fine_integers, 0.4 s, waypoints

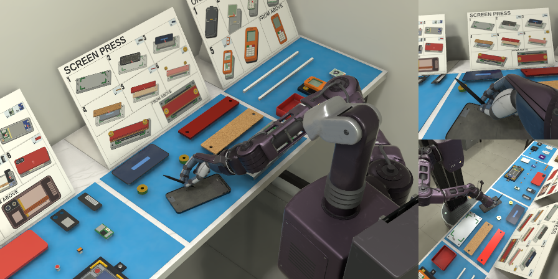R 501 32 37, 13 68 -72, 99 -15 4, 2, tips 13 32 104, 21 47 105, 4 46 104, -8 34 49, -17 32 45. Base. Camera -378 609 1105, 60 -45 -66, -59 -81 0
50147,3193,3665,-19165,-16786,-8139,165,1293,3201,10417,2087,4653,10525,402,4598,10429,-822,3399,4863,-1738,3202,4511,0,0,0

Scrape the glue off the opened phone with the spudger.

51272,10552,3592,-19171,-16770,-8189,0,1525,5495,9396,1771,3541,10031,415,3577,9908,-836,3418,4818,-1687,3194,4530,-3,-1,-1
